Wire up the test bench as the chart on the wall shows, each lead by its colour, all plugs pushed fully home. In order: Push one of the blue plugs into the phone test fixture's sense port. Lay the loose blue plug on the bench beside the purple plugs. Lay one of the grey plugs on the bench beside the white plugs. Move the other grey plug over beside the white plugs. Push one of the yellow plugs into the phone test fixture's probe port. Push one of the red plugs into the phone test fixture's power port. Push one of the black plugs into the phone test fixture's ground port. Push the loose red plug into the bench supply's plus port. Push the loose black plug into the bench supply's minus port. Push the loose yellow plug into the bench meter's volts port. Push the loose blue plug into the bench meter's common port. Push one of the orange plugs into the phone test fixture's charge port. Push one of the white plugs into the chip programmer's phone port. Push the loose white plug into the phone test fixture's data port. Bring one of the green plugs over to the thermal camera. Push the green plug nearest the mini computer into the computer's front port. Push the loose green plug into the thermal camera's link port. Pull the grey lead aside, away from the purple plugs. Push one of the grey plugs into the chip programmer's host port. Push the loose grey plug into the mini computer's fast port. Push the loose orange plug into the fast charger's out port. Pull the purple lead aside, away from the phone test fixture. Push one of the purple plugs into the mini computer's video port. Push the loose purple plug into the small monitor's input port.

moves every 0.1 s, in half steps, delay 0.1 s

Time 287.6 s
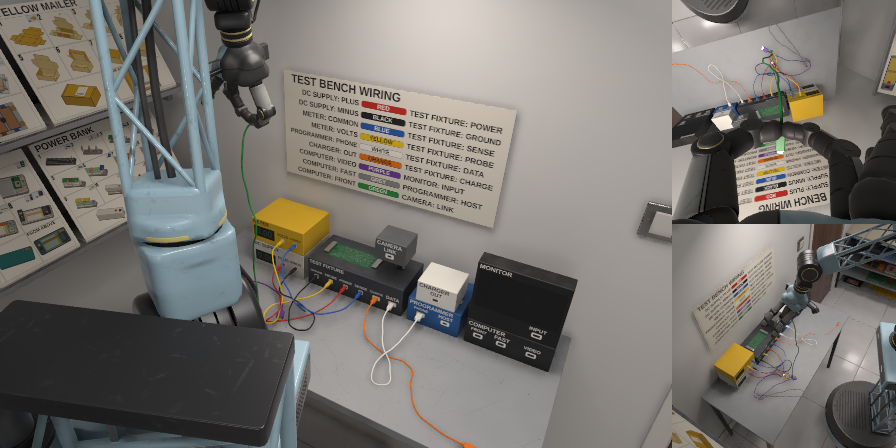C531 R456597515505598520429490570000t500486658i530623658m500506660r470625656e455490392

hold
hold
hold
hold
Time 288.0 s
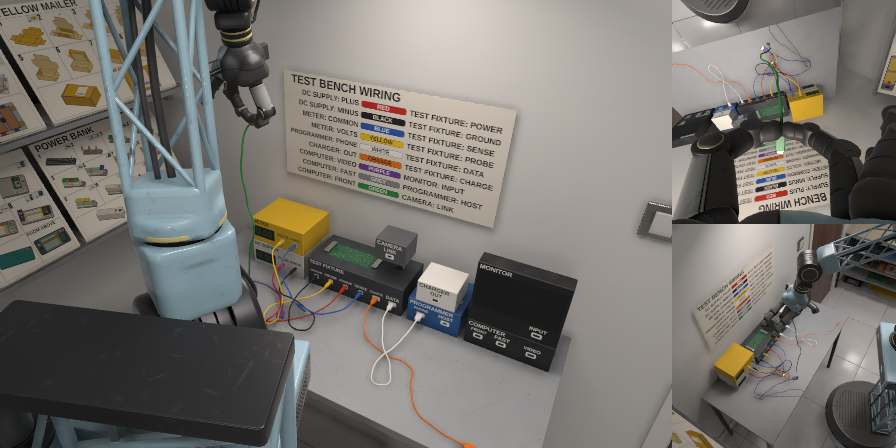C531 R456597515505598520429490570000t500486658i530623658m500506660r470625656e455490392

hold
hold
hold
hold
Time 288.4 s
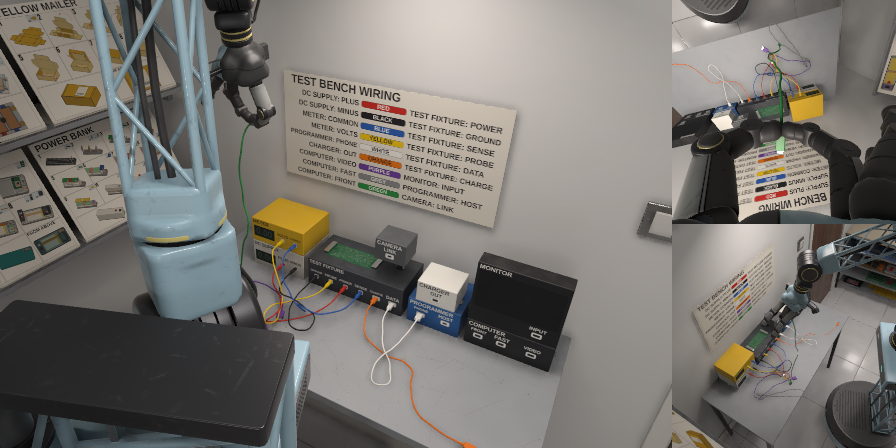C531 R456597515505598520429490570000t500486658i530623658m500506660r470625656e455490392

hold
hold
hold
R508500496
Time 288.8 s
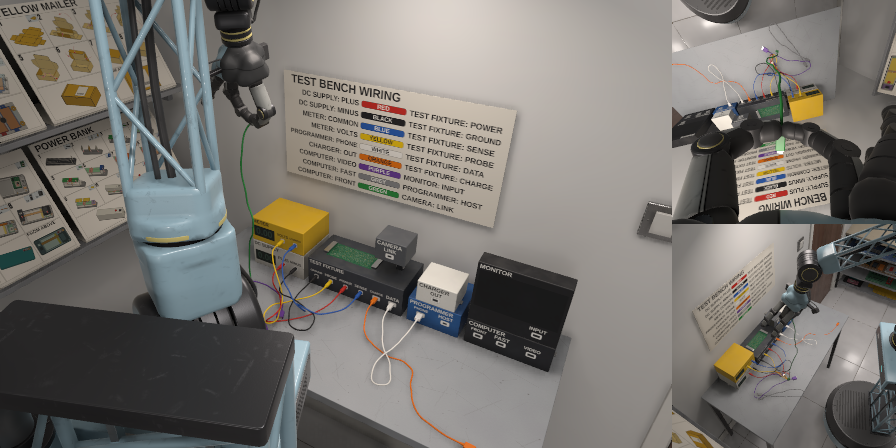C531 R456597515505598520429490570000t500486658i530623658m500506660r470625656e455490392

R518500490500498500500
R532498483
R545498477500496500500
R557498472
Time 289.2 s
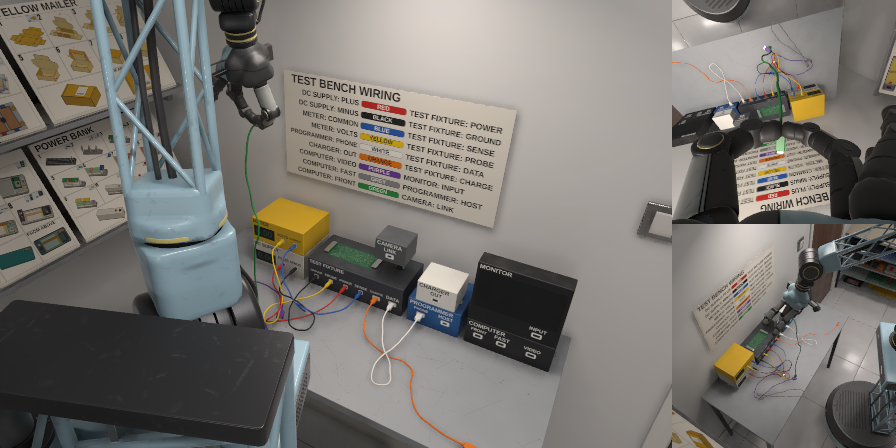C531 R461597513505598520429489569000t500486658i530623658m500506660r470625656e457490389

R567498468498496500500
R577496462498494500500
R587496454498494498500
R599496449498494498500
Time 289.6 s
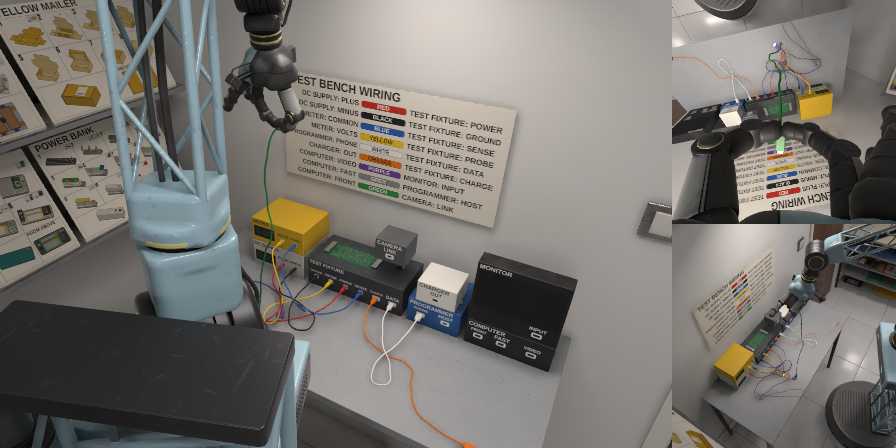C531 R477596505504598519426490566000t500486658i530623658m500506660r470625656e462489383

R612496443498494498500
R622498439498492498500
R630496435498492498500
R636498432498492498500e523500471
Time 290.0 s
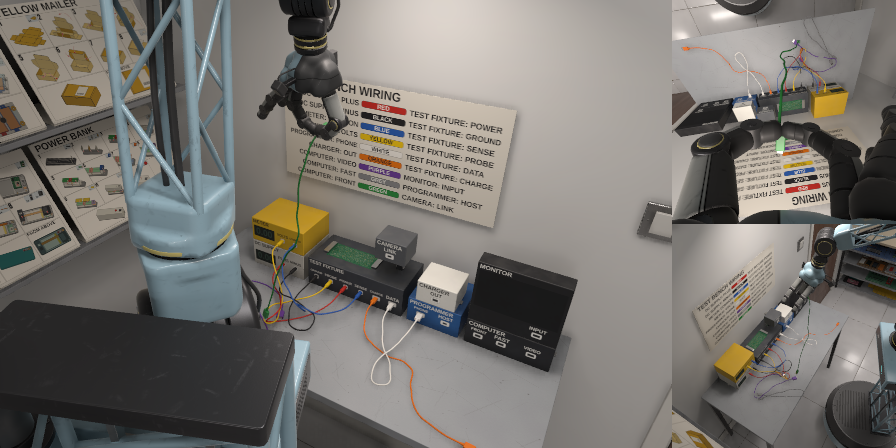C531 R498596495504598519422491562000t500486658i530623658m500506660r470625656e467489375

R636498432498492498500
R636500434498492496500
R636500436498494496500
R632504435498494496500
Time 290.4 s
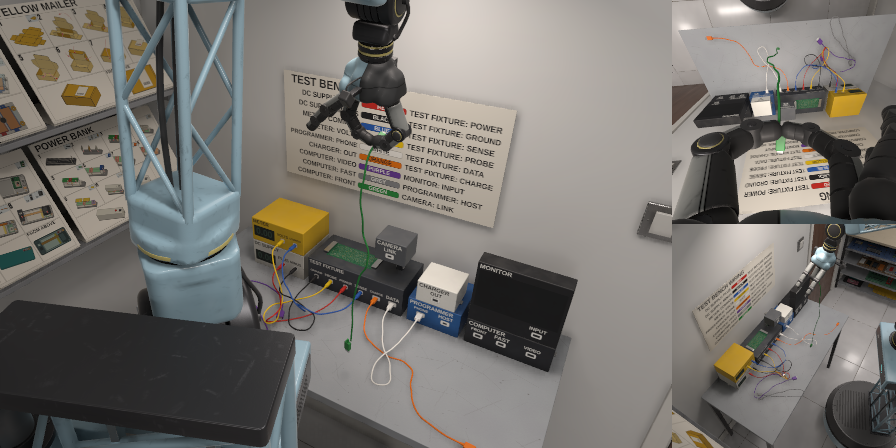C531 R526595481503598519419492558000t500486658i530623658m500506660r470625656e470489373

R632506437498494496500
R626512441498494496500
R618518445496496496500
R605526451496496494500
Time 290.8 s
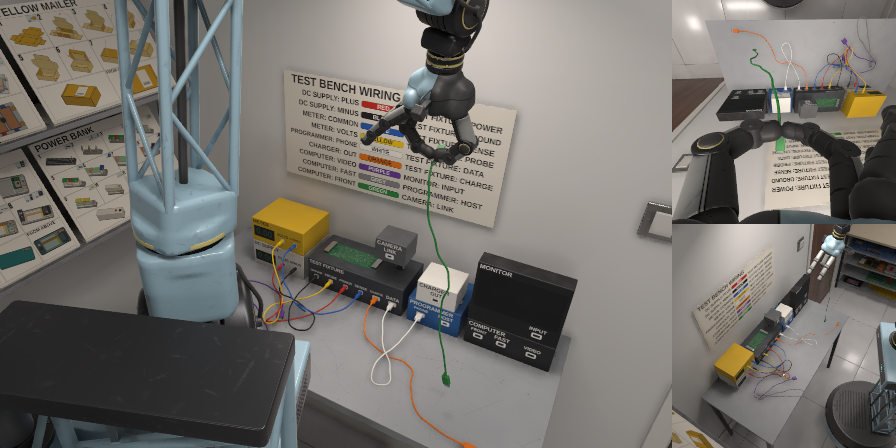C531 R553597468503598518416493554000t500486658i530623658m500506660r470625656e467490387

R595532455498496494500
R583538460498496496500
R571544466498498496500e522520579
R553554477498498496500e522520567
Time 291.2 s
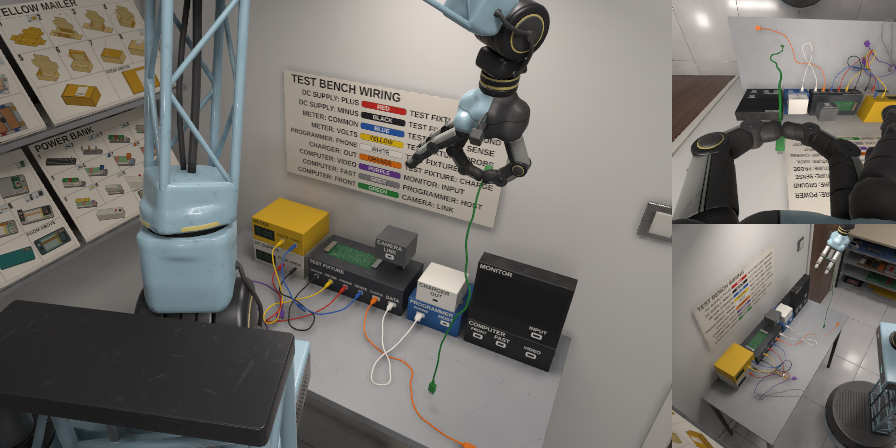C531 R572604459505598517414495551000t500486658i530623658m500506660r470625656e471493405

R535560481498498494500e521518551
R514566488
R494572496498498496500
R472578507
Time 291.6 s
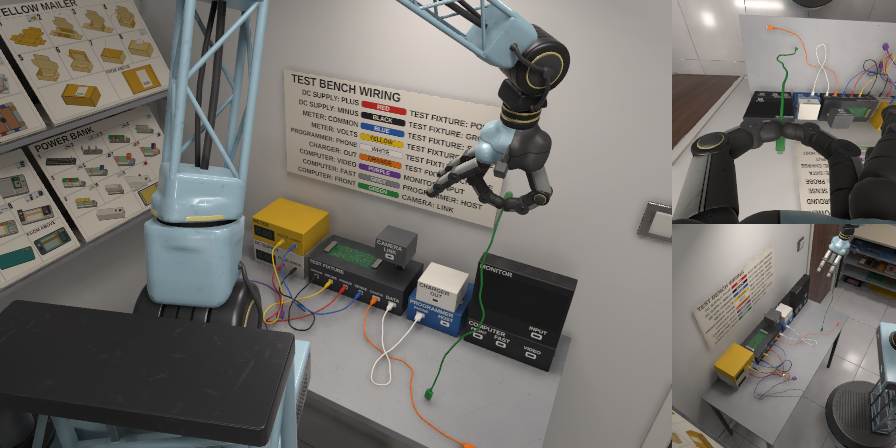C531 R577619456507599516413498550000t500486658i530623658m500506660r470625656e475497414

R456582515498500496500
R441584520e485506522
R431584526498500496500e481508526
R423586536e481510530
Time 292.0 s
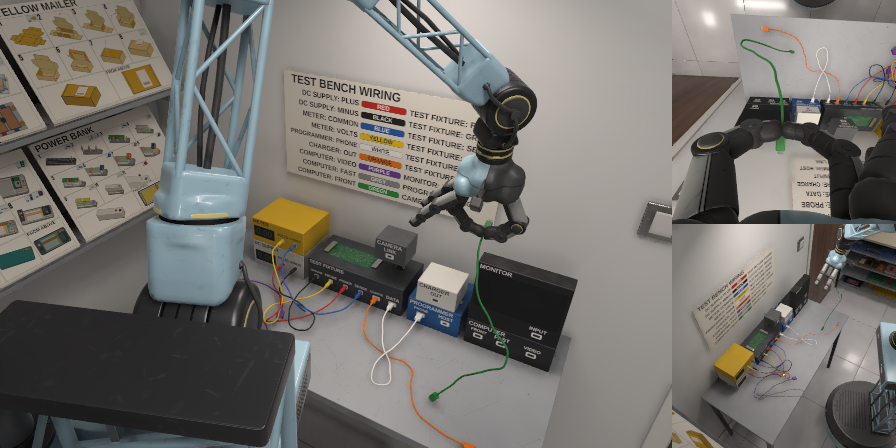C531 R568634459508599515413500550000t500486658i530623658m500506660r470625656e473498419

R419586542500500498500e481512536
R415588550500500498500e481518546
R414590558498500498500e481524554
R414588568498500498500e480530561
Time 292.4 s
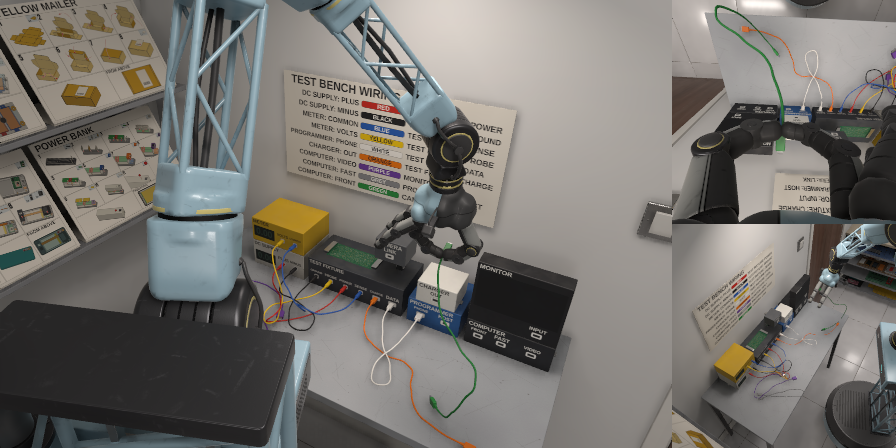C531 R552652468510598514413502550000t500486658i530623658m500506660r470625656e469502429

R420586576498498498500e478536569
R430584582498496498500e478546577
R440582586498496498500e480554583
R454578591496496500500e482560586
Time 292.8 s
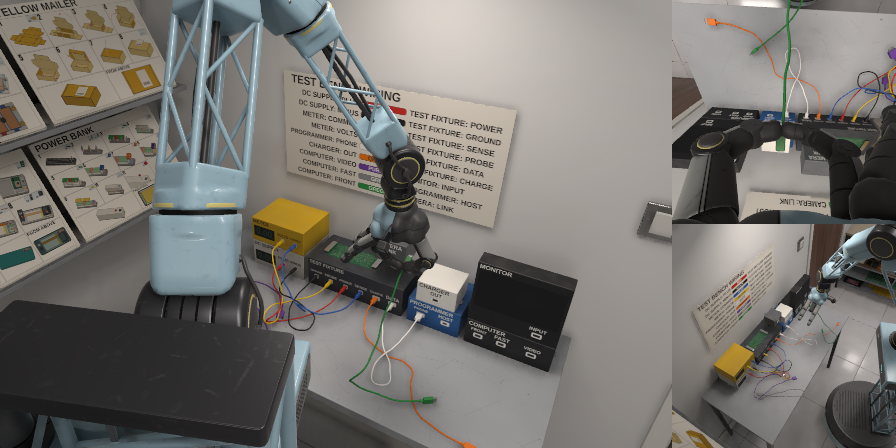C531 R535673485512599511413505549000t500486658i530623658m500506660r470625656e464512445

R466572591496494500500e484566584
R478568587498494500500e486568576
R484560584498494500500
R490552574498496500500
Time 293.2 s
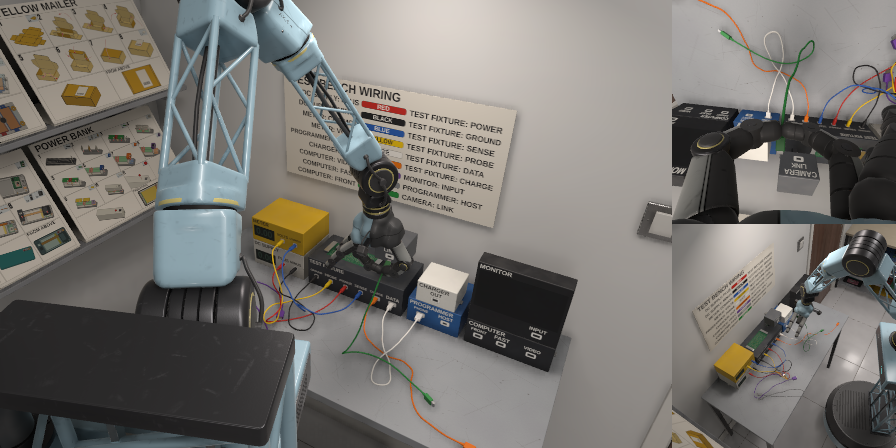C531 R529686501512599508411507546000t500486658i530623658m500506660r470625656e459526462

R496544568496496500500
R500538558496496500500
R503530548498494500500
R507524538498496500500e499534528
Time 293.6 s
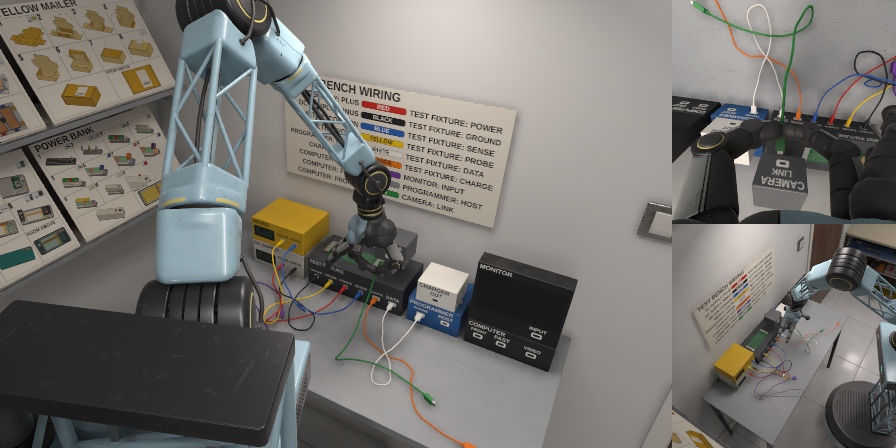C531 R528695514512599505410509543000t500486658i530623658m500506660r470625656e457537472

R509516528498496500500e497528522
R507512520e500520514
R504508510e504510506
R504504502502500500500e504502502
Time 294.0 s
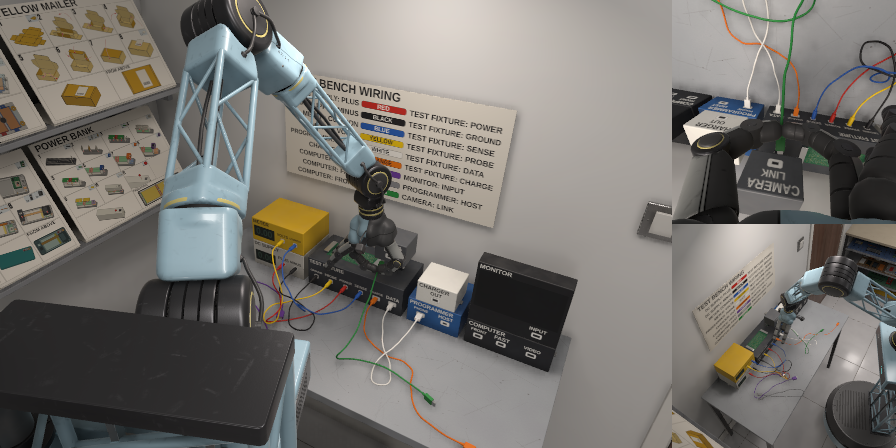C531 R530698519512599504409510541000t500486658i530623658m500506660r470625656e457542475

hold
R500500500
hold
hold
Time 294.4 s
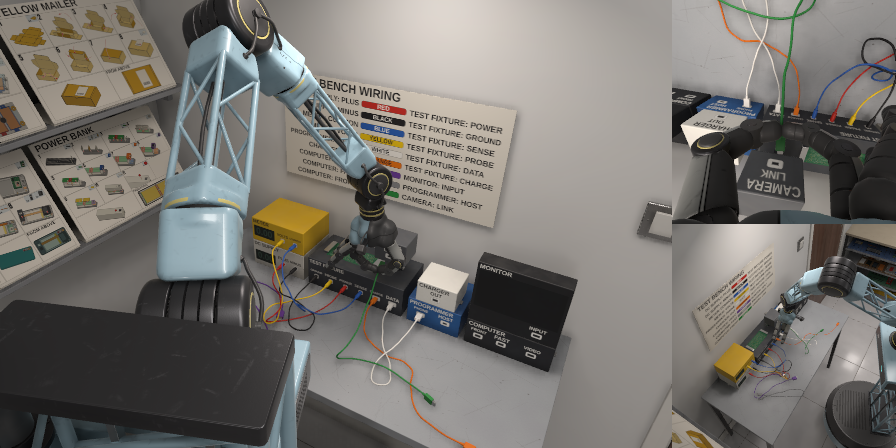C531 R530698519512599504409509541000t500486658i530623658m500506660r470625656e458542475

R506500508498502504500i500500501
R510502516496504506500
R515502520496506508500i500501499
R515502520496506510500i500502498
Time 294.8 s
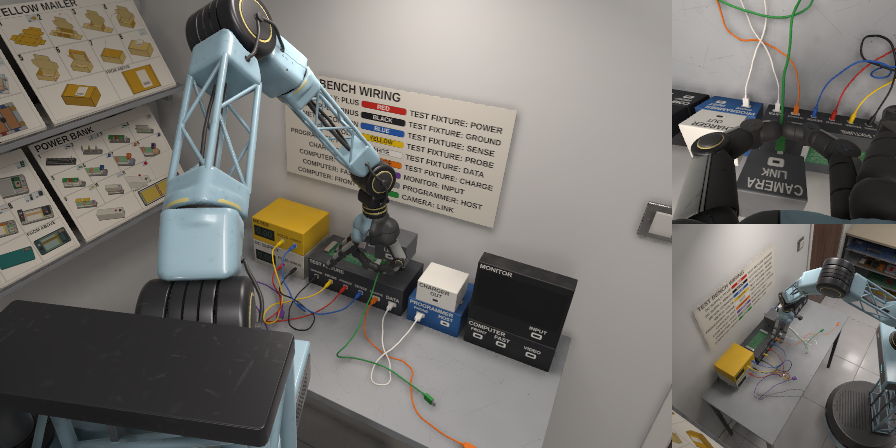C531 R531699522509600502410507543000t500486658i530624658m500506660r470625656e459545477

R516500516496506510500i500502498
R514502516496504508500i500502498
R510504514
R506506510
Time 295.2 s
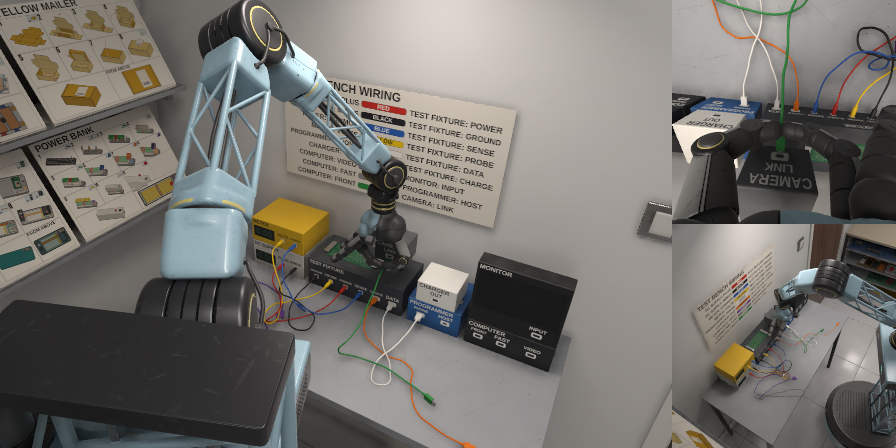C531 R534700525503600499411504546000t500486658i530622660m500506660r470625656e463549480

R506504508500500500500
R506502510i500502498
Rm500492495
R506496512502500500500i500502498
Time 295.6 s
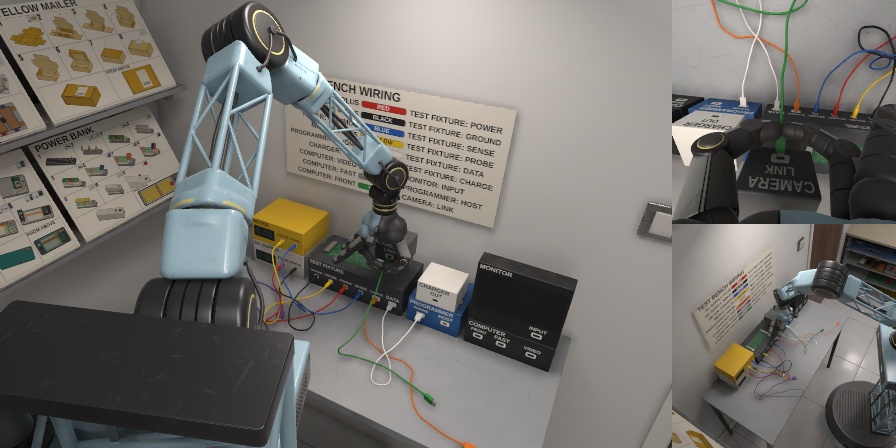C531 R534701525503600498411504546000t500486658i530620661m500506660r470625656e463550480

R506490512504498498500i500502498
R504488510506498496500i500502498
R502484510508496496500t500504498i500502498
R502484508508496496500
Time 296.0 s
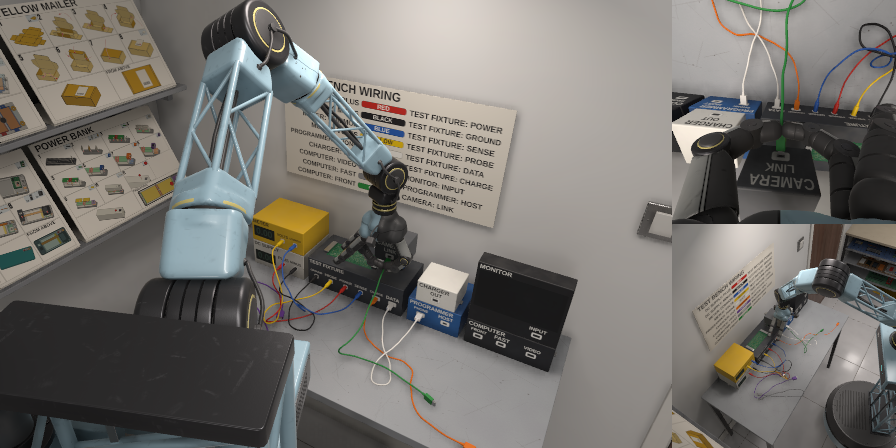C531 R534699526505600502411503545000t500486659i530618663m500506661r470625656e464547479

R502486508508496496500
R500488506508496496500e494484490
R500488504508496496500e494484490
R500488504508496494500e500480486
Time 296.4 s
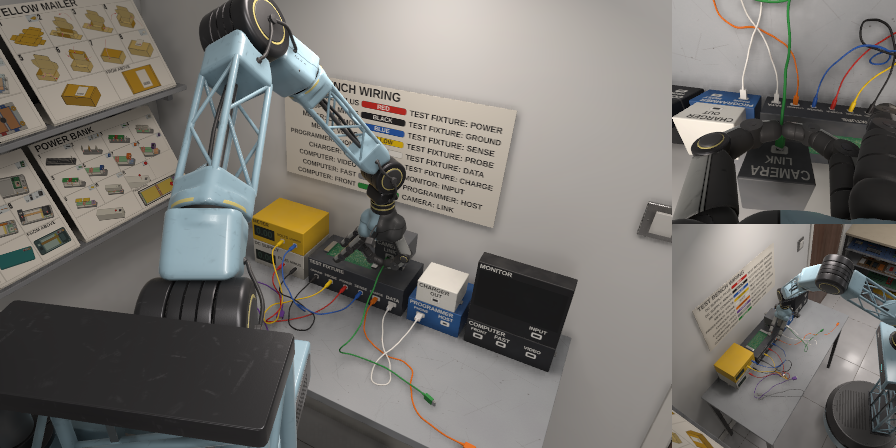C531 R534697526507600507410503543000t500486659i530618663m500506661r470625656e463544476

R502490506510496494500
R504494506512496494500
R504496508510496496500
R504494508i500502498
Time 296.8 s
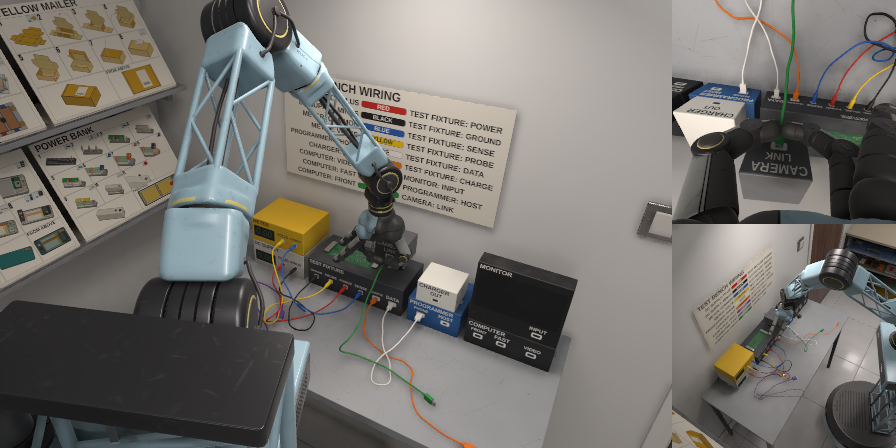C531 R534697526509599514409503541000t500485659i530618663m500506661r470625656e467539473

Rt500503498
Ri500502498m500494496
Ri500502498
R504496508i500502498
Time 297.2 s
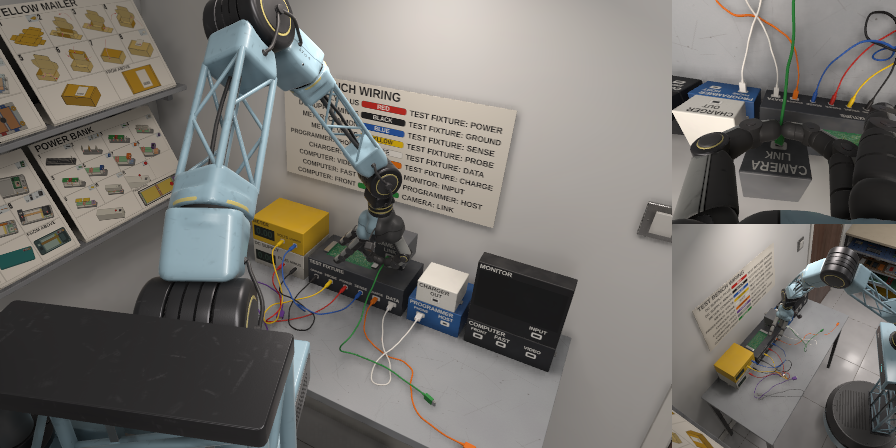C531 R534696526509599514409503541000t500485659i530614666m500506661r470625656e467539473

Ri500502498
hold
hold
R502496504
R500496500
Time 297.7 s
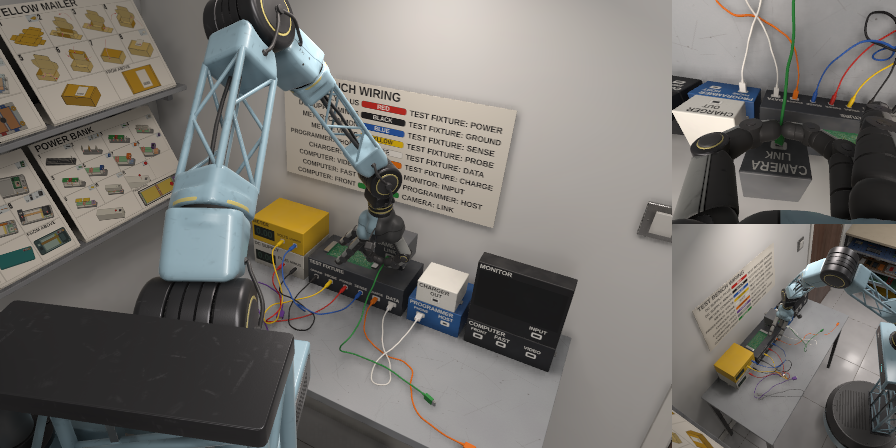C531 R534696526509599514409503541000t500485659i530611668m500506661r470625656e467539473

R496498496
R494500490
R492504486496502502500i500502498
R492506486492504504500
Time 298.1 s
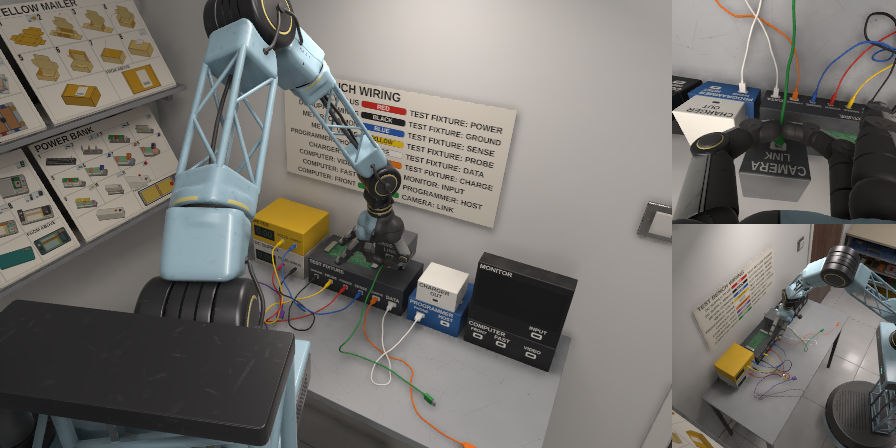C531 R533697524509599514409503541000t500485659i530610669m500506661r470625656e467538472

R492512488486504506500i500502498
R492514488482506508500i500502499
R494514488482506510500
R496510492486506508500i500502499e483534524
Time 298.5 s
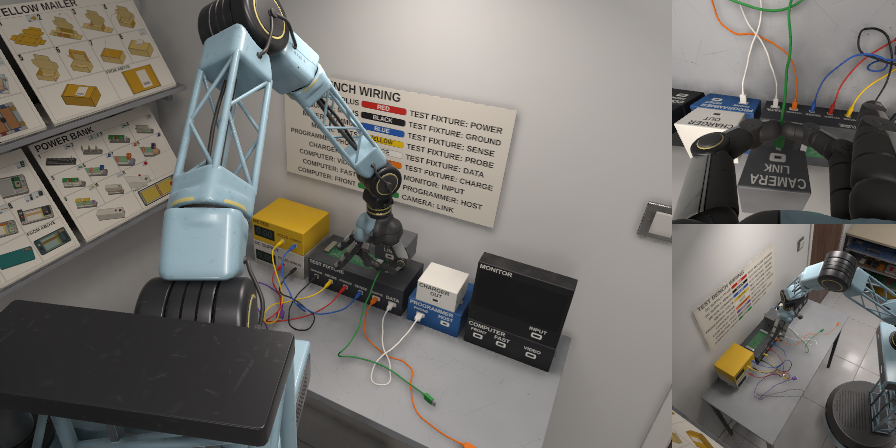C531 R531699521505600502410503545000t500485659i530608671m500506661r470625656e463544477

Re488522514
R498502498
R502500498498500500500
hold
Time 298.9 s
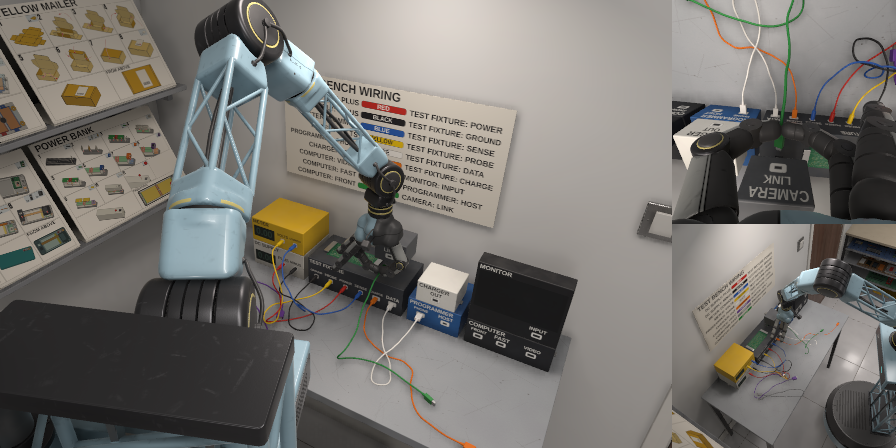C531 R531700520503600499411503546000t500485659i530609670m500506661r470625656e461547478

hold
hold
hold
hold
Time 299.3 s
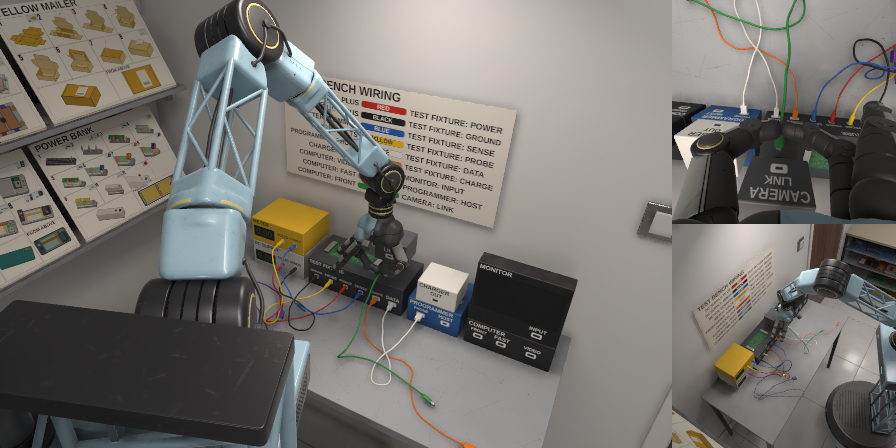C531 R531700520503600498411503546000t500485659i530609670m500506661r470625656e461547478

hold
hold
hold
hold
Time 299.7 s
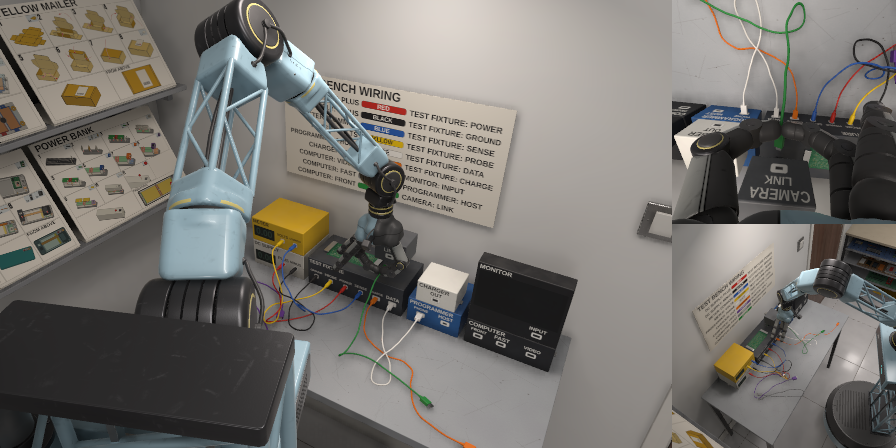C531 R531700520503600498411503546000t500485659i530609670m500506661r470625656e461547478

hold
hold
hold
hold
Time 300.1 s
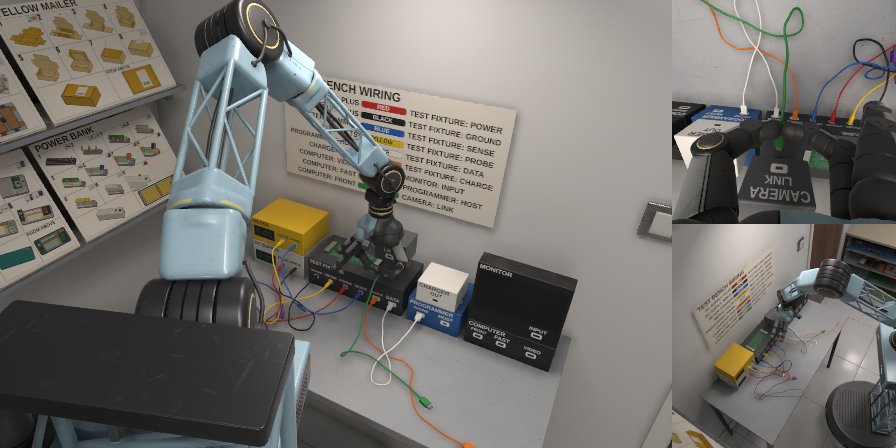C531 R531700520503600498411503546000t500485659i530609670m500506661r470625656e461547478

R498498500496500494500
R496496502492498486500
R494496504489496478500
R494494502487496474500
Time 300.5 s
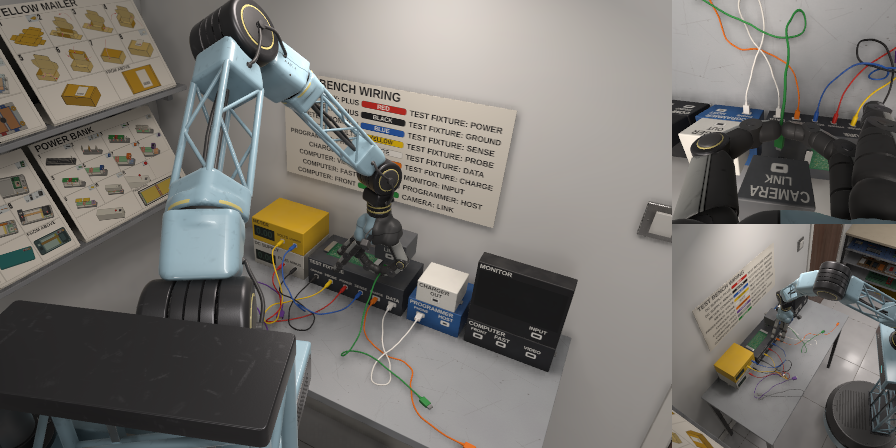C531 R531699520509599495411510545000t500485659i530609670m500506661r470625656e453550480

R496494502487496470500
R496494502487494470500
R496496502489496474500
R496496502491498480500
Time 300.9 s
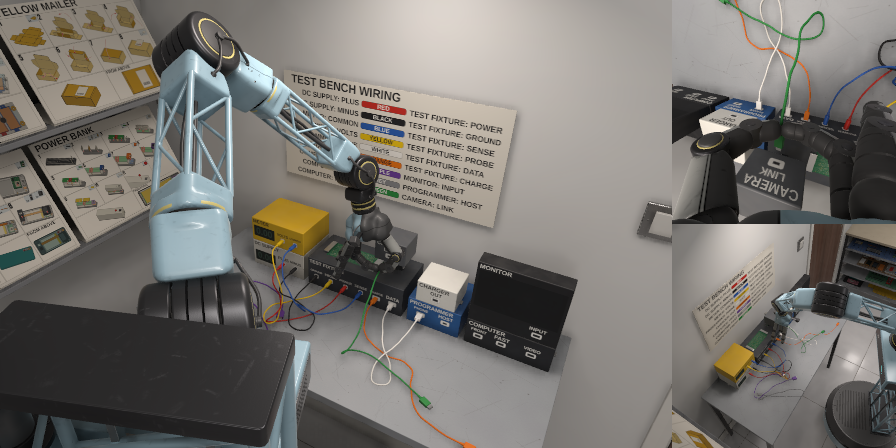C531 R531698520530594486414533540000t500485659i530609670m500506661r470625656e435558482

R500498502494498488500
hold
R502500498498500498500
hold
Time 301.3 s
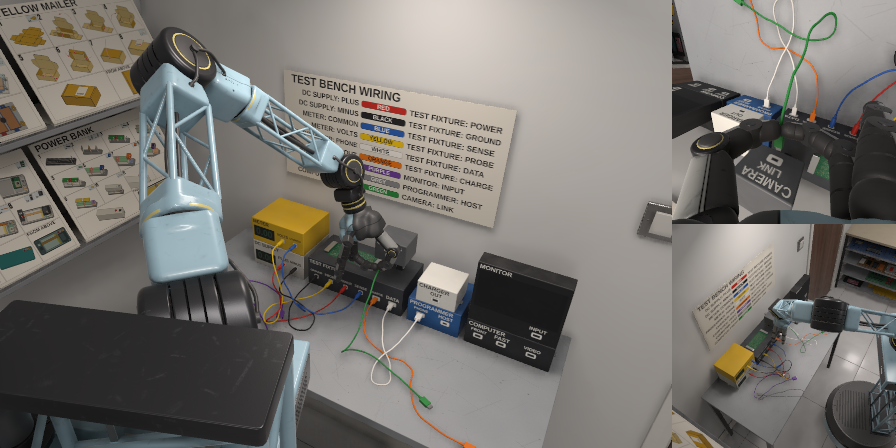C531 R531698520535592484416539538000t500485659i530609670m500506661r470625656e430562482

hold
hold
hold
R506498508i500505496
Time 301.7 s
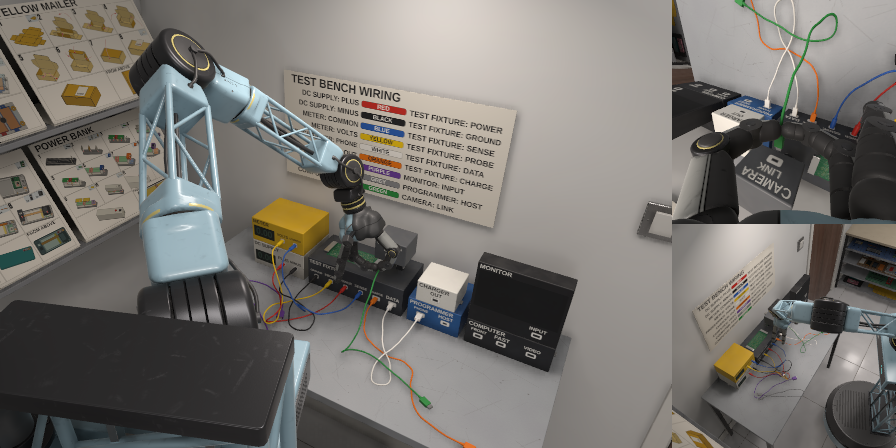C531 R531698520535592484416539538000t500485659i530609670m500506661r470625656e429562482

R510498514e502510506
R512498518i500506495
R512498518i500509493
R510500512t500502498i500511492
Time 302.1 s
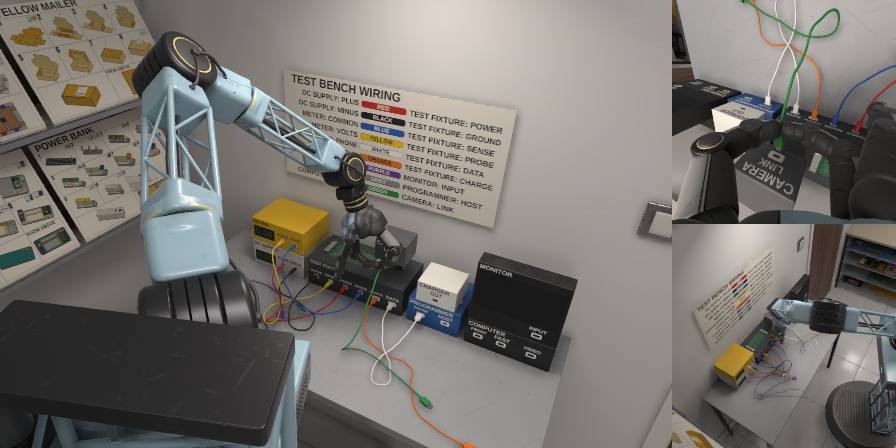C531 R532697523535592484416539538000t500485659i530614666m500506661r470625656e431564484

R508502508i500511491
R504504504
R504504502
R504502504
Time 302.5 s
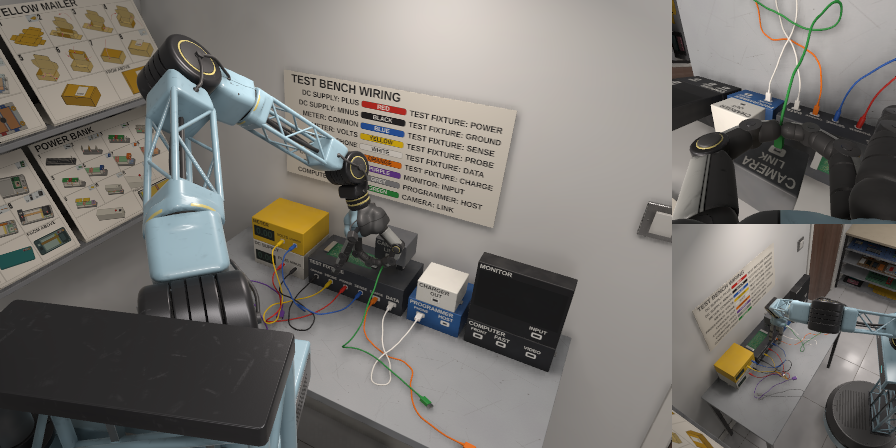C531 R534698525535592484416539538000t500485658i530625656m500506660r470625656e432565484

R504498506502498500500
R500494506506496498500
R496490502512496494500
R494490502514494492500
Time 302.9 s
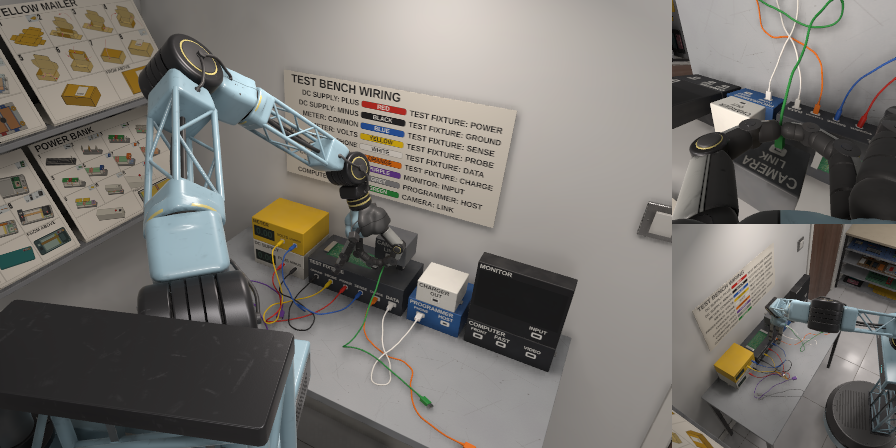C531 R534698525536592487416539538000t500485658i530626656m500506660r470625656e431563483

R496490502514494492500
R500492502514494494500
R502496502512494494500
R502496502508494496500i500502498
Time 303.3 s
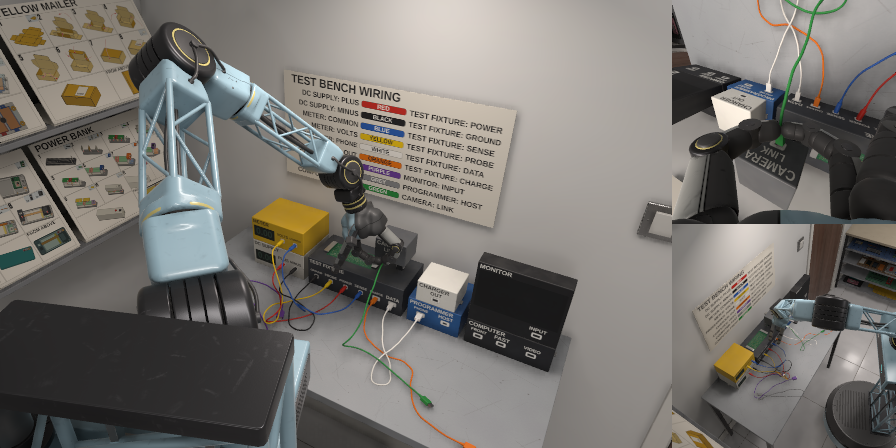C531 R534696526541591497416539538000t500484658i530626656m500506661r470625656e431557480

R500498504
hold
hold
hold
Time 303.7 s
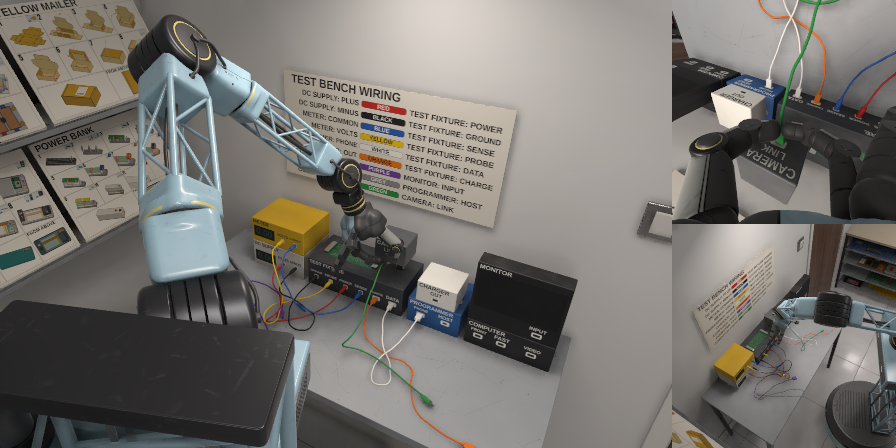C531 R534696526542591500416539538000t500484658i530626655m500506661r470625656e431556480

hold
hold
hold
hold
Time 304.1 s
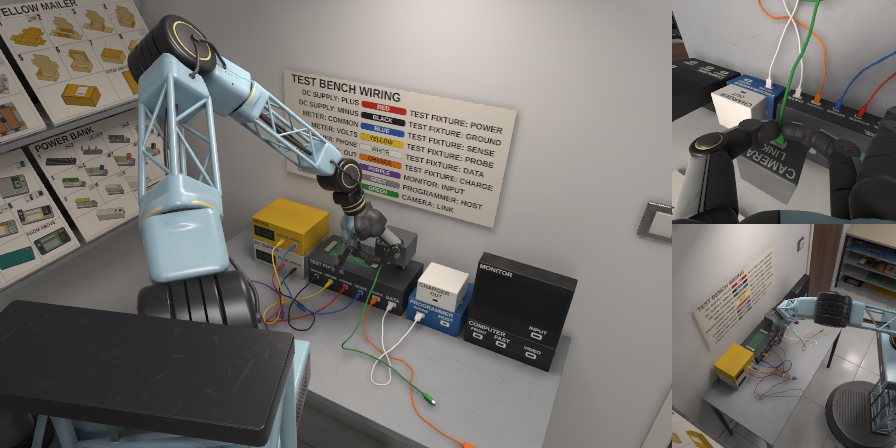C531 R534696526542591500416539538000t500484658i530626655m500506661r470625656e431556480

hold
R502498508
R504498512
R506496516e494512504
R508496518e494512504
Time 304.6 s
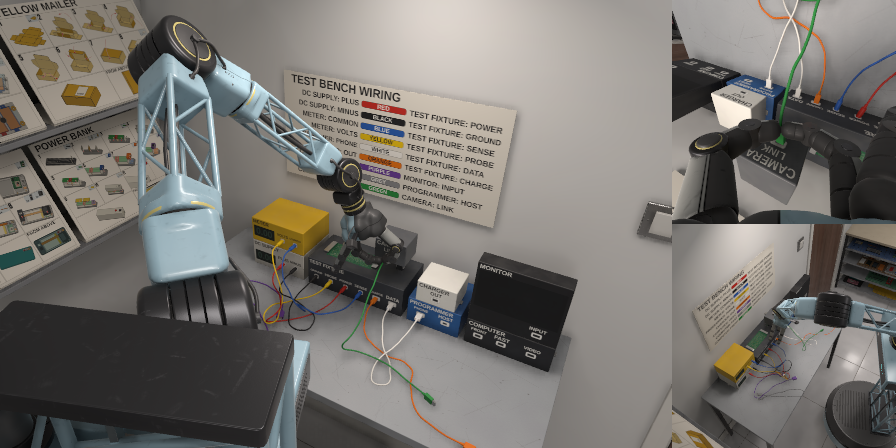C531 R534696526542591500416539538000t500484658i530626655m500506661r470625656e431557480

R505496520e500508504
R506496518t500502499e502502502
Re502502502
R504500518
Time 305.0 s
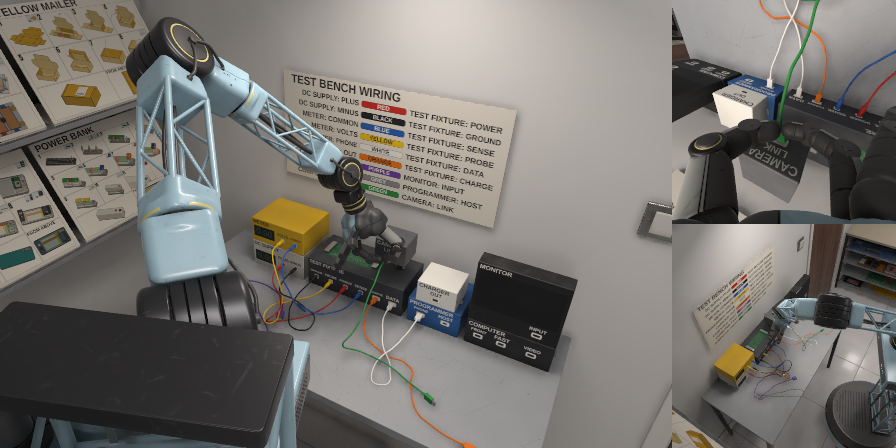C531 R534695526542591500416539538000t500484658i530626655m500506661r470625656e430557480

hold
hold
R502502508
R498504500
